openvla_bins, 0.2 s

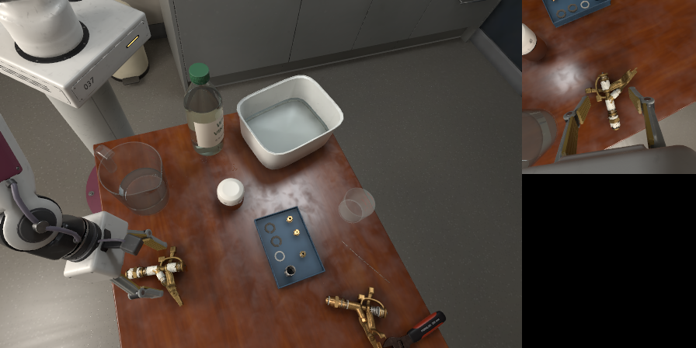R -213 191 620, 35 48 81, 9 84 -53, 84. Camera 1440, 8 -46 -89

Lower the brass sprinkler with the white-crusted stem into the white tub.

128 128 128 128 128 128 149
